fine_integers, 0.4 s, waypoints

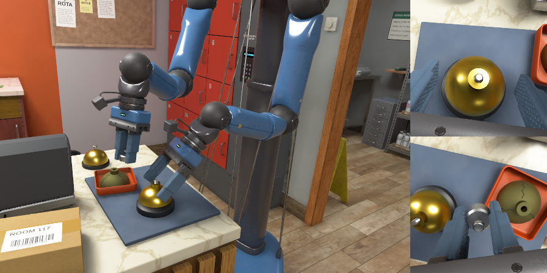R 600 46 119, 20 6 -98, 17 -99 -3, 28. L 577 143 70, 64 -22 -73, -35 -94 -2, 94. Base. Camera 1002 669 442, -70 -63 -33, -68 73 6
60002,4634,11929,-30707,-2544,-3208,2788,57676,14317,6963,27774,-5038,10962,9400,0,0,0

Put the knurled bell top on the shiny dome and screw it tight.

58628,10717,11552,-30715,-6228,-695,1749,57675,14303,6310,25635,-4159,14848,9400,9,2,3
